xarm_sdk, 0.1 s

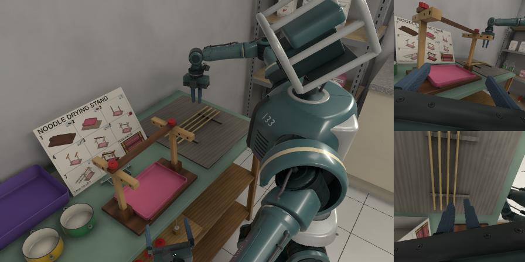R 398 -494 199, -2 9 -100, -98 19 3, 19. L 387 146 123, 38 -92 12, -92 -39 -3, 110. Base. Camera 194 700 932, 13 -79 -60, -99 -16 -1
right.set_servo_cartesian([398.2, -493.5, 198.7, 178.1, 4.8, -101.3])
right.set_gripper_position(146)
left.set_servo_cartesian([387.4, 146.0, 122.9, -15.2, -82.7, 127.9])
left.set_gripper_position(850)
base.move(0.0, 0.0, 0.0)

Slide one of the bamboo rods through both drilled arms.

right.set_servo_cartesian([378.0, -547.8, 172.8, 177.8, 4.0, -106.8])
left.set_servo_cartesian([387.4, 146.0, 123.0, -15.3, -82.8, 128.1])
base.move(-0.1, 0.0, 0.0)
